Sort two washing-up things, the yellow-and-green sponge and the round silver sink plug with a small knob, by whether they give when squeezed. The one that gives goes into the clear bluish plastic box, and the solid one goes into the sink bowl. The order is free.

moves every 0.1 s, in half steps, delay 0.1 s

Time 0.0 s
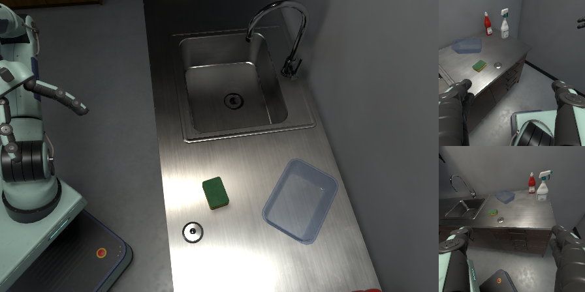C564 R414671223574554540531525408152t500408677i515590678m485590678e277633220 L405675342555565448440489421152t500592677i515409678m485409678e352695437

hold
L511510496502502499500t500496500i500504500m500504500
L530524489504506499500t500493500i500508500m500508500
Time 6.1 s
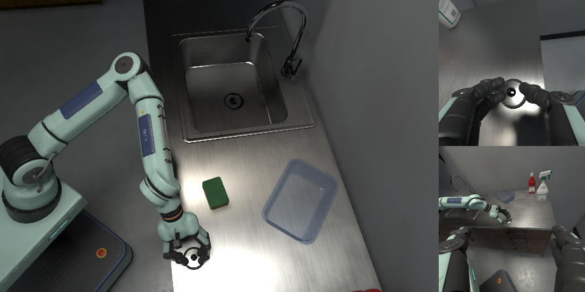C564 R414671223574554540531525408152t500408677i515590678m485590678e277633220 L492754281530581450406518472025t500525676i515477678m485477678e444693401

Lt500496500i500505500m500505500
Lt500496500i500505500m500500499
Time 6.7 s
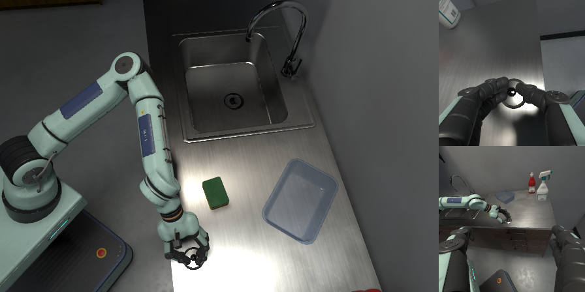C564 R414671223574554540531525408152t500408677i515590678m485590678e277633220 L492754281530581450406518472013t500518676i515486678m485480678e444693401

Li500505500
Li500505500
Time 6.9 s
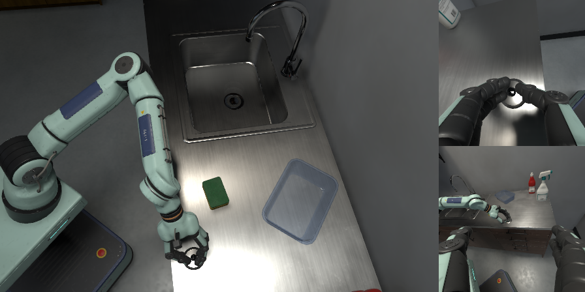C564 R414671223574554540531525408152t500408677i515590678m485590678e277633220 L492754281530581450406518472012t500518676i515489678m485479678e444693401

Lt500497499i500501499m500503499
Lt500492498i500503498m500506498
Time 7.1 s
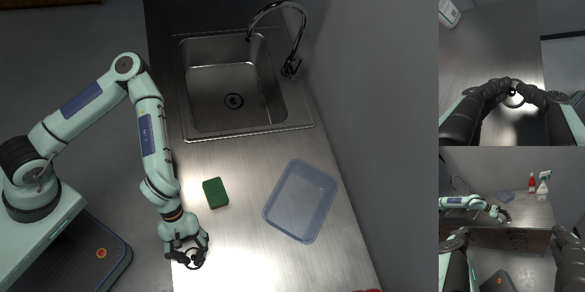C564 R414671223574554540531525408152t500408677i515590678m485590678e277633220 L492754281530581450406518472011t500519676i515491678m485479678e444693401

Lt500488496i500505497m500509497
Li500506497m500509497
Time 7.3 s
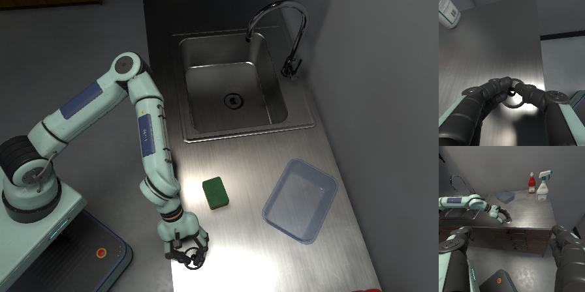C564 R414671223574554540531525408152t500408677i515590678m485590678e277633220 L492754281530581450406518472007t500516676i515493677m485480678e444693401

Lm500510496
Lt500492497m500511496
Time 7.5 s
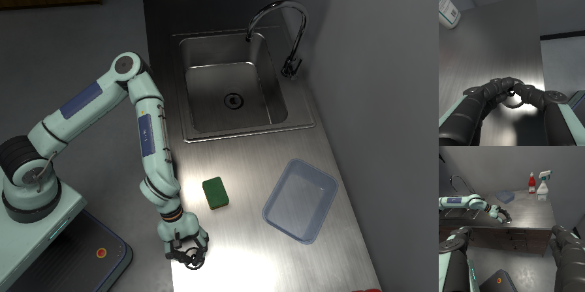C564 R414671223574554540531525408152t500408677i515590678m485590678e277633220 L492754281530581450406518472004t500515675i515496675m485480678e444693401

Li500501500
hold
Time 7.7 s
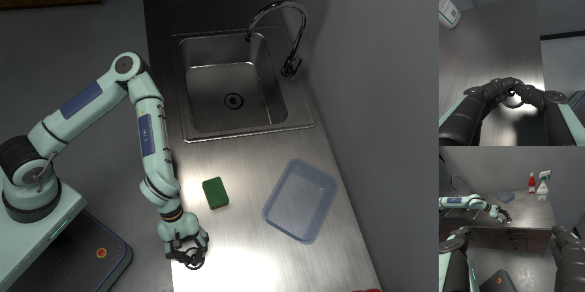C564 R414671223574554540531525408152t500408677i515590678m485590678e277633220 L492754281530581450406518472003t500515675i515497674m485480678e444693401

hold
L500482506
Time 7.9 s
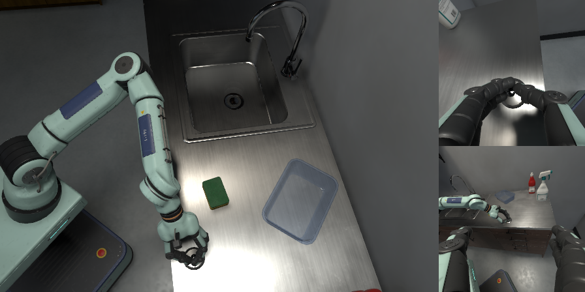C564 R414671223574554540531525408152t500408677i515590678m485590678e277633220 L492754281530581450406518472003t500514675i515498675m485480678e444693401

L501462516500498500500
L504446534500490500500
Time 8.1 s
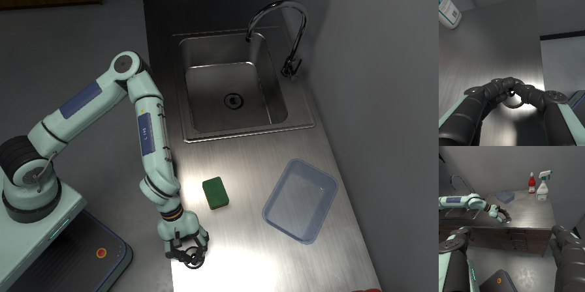C564 R414671223574554540531525408152t500408677i515590678m485590678e277633220 L492752282530581450406518472003t500514675i515498675m485480678e443692401

L506444555500482500500
L509450577500476500500e444468542
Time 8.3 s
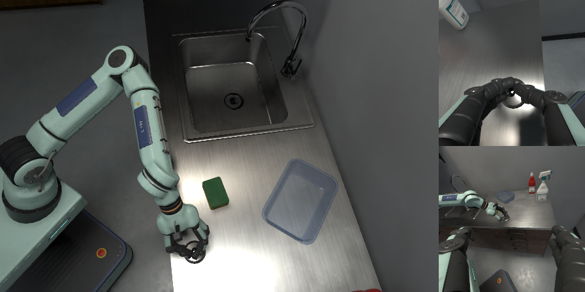C564 R414671223574554540531525408152t500408677i515590678m485590678e277633220 L493746287532581451407518468003t500514675i515498675m485480678e440689403

L512462593500472500500e436476549
L512476601500470500500e432482550
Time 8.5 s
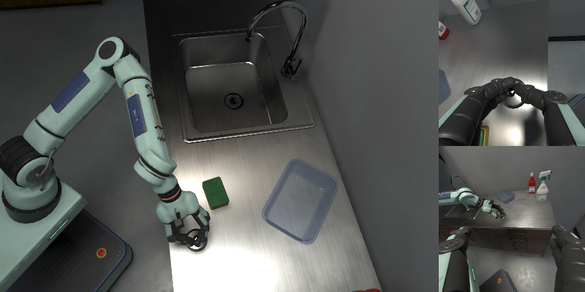C564 R414671223574554540531525408152t500408677i515590678m485590678e277633220 L494741295537581454411518459003t500514675i515498675m485480678e434685407

L513486605500470500500e431486548
L513494605502470499500e433492548
